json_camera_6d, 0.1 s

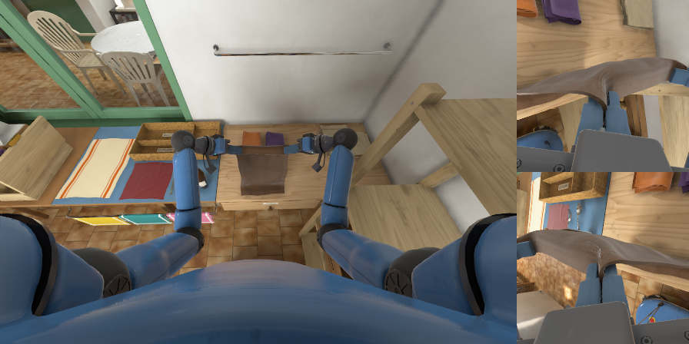R 123 -90 732, -72 7 70, 70 5 71, 6. L -84 -87 729, 70 5 71, 71 -7 -70, 7. Base. Head 0 58. Camera 1717, 0 -53 -85
{"right": {"position": [0.123, -0.090, 0.732], "rotation": [-0.016, -0.996, 0.082, 0.699, 0.048, 0.714], "gripper": 0.006}, "left": {"position": [-0.084, -0.087, 0.729], "rotation": [-0.016, -0.996, 0.082, 0.710, -0.069, -0.701], "gripper": 0.007}, "base": [0.000, 0.000, 0.000], "head": [-0.001, 1.012]}

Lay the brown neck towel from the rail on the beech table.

{"right": {"position": [0.123, -0.095, 0.757], "rotation": [-0.016, -0.992, 0.126, 0.706, 0.078, 0.704], "gripper": 0.000}, "left": {"position": [-0.085, -0.092, 0.755], "rotation": [-0.020, -0.992, 0.125, 0.718, -0.101, -0.689], "gripper": 0.006}, "base": [0.000, 0.000, 0.000], "head": [-0.001, 1.012]}
